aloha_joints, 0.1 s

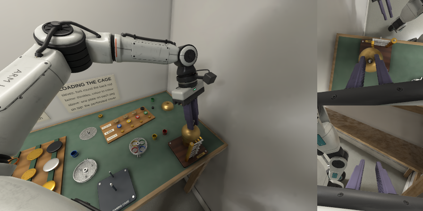R joints -12 59 -43 95 -44 41 -124, 244 -161 702, 13 88 -46, 99 -14 0, 30. L joints 109 19 -110 79 128 -71 116, 482 10 1012, -14 -30 -94, -91 42 0, 25. Torso joints 381. Base. Camera 150 31 1361, 72 28 -64, 36 -93 0
[1.906, 0.325, -1.920, 1.381, 2.239, -1.247, 2.032, 0.19, -0.206, 1.023, -0.745, 1.655, -0.765, 0.711, -2.169, 0.23, 0.381, 0.000, 0.000, 0.000]

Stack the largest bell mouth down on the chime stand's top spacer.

[1.959, 0.321, -1.920, 1.361, 2.284, -1.286, 2.032, 0.19, -0.206, 1.021, -0.745, 1.653, -0.765, 0.711, -2.171, 0.23, 0.382, 0.000, 0.000, 0.000]
